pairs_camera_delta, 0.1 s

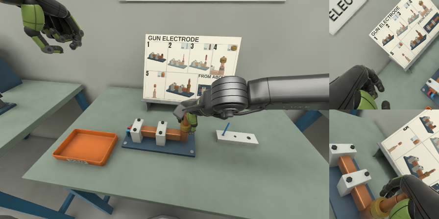R 79 57 452, 1 75 66, -38 -61 69, 47, tips 16 16 124, 24 77 125, 7 78 125, -10 42 59, -22 41 53. L -240 -141 306, -1 75 66, -39 61 -69, 9, tips 17 -30 106, 18 -64 108, 7 -44 74, -10 -40 66, -21 -39 60. Base. Head 9 41. Camera 1309, 0 -75 -66

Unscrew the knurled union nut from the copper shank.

R: position x=+0 y=+0 z=+0 rotation rx=-0.1 ry=+5.2 rz=+4.5 grip=+1 thumb thumb_x=+0 thumb_y=-1 thumb_z=+0 index index_x=+0 index_y=+0 index_z=+0 middle middle_x=+0 middle_y=+0 middle_z=+0 ring ring_x=+0 ring_y=-1 ring_z=+4 little little_x=+0 little_y=-1 little_z=+4 | L: grip=+1 thumb thumb_x=+0 thumb_y=+0 thumb_z=+0 index index_x=+0 index_y=+0 index_z=+0 middle middle_x=-1 middle_y=+0 middle_z=+0 ring ring_x=+0 ring_y=+0 ring_z=+0 little little_x=+0 little_y=+0 little_z=+0 | base forward=+0 left=+0 turn_left=+0.0 | head pan=-0.1 tilt=-0.1
